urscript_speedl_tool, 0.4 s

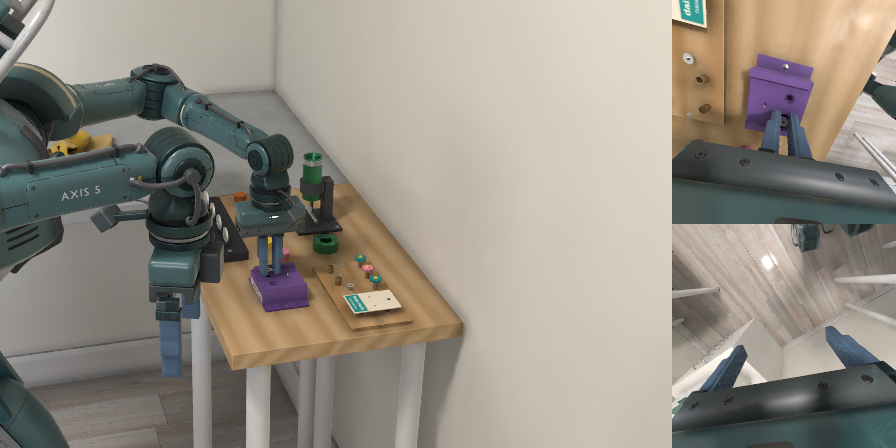R -144 667 1056, 0 100 0, 5 0 100, 110. L -76 927 1699, 1 100 0, -95 1 -32, 11. Base. Camera 976, 2 44 90, 100 -4 0

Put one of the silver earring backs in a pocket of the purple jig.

speedl(in_tool([0.000, 0.000, 0.000, 0.00, 0.00, 0.00]), a=5) # right
rq_move(0) # right
speedl(in_tool([0.001, 0.001, 0.008, 0.00, 0.00, 0.00]), a=5) # left
rq_move(238) # left
set_base([0.000, 0.000, 0.000])
